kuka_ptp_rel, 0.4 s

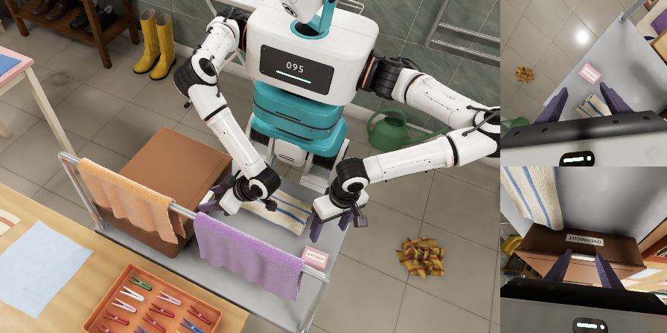R joints 103 -9 -128 75 -74 95 -14, 442 -108 112, -2 -64 -76, 100 -4 0, 60. L joints 119 51 -128 118 -81 69 -70, 398 238 138, 1 0 -100, 76 -65 0, 80. Torso joints 387. Base. Camera 950 232 1066, -56 -24 -79, -44 90 4

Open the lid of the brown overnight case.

R: PTP_REL {A1 0.74, A2 0.70, A3 0.33, A4 3.19, A5 -0.27, A6 -0.68, A7 0.97}
R: GRIP(52.9)
